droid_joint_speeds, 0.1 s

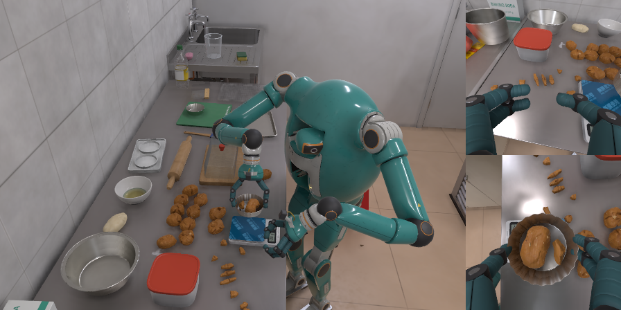R joints 64 26 -49 114 54 -95 122, 413 42 138, 26 31 -91, 77 -64 0, 95, tips 0 -59 146, 12 54 147, -12 52 147. L joints 19 55 -8 122 -123 60 -83, 493 241 152, 66 -42 -62, -54 -84 0, 36, tips 0 27 129, 12 -26 131, -12 -26 131. Torso joints 484. Base. Camera 1047 907 1078, -45 -69 -56, -83 55 -1

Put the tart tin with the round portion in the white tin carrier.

[-0.07, 0.11, 0.06, 0.08, 0.01, -0.02, 0.02, 0.36, 0.000, 0.000, 0.000, 0.000, 0.000, 0.000, 0.000, 0.000, 0.000, 0.00, 0.00, 0.00, 0.00, 0.00, 0.00, 0.00, 0.72, 0.000, 0.000, 0.000, 0.000, 0.000, 0.000, 0.000, 0.000, 0.000, 0.000, 0.000, 0.000, 0.00]
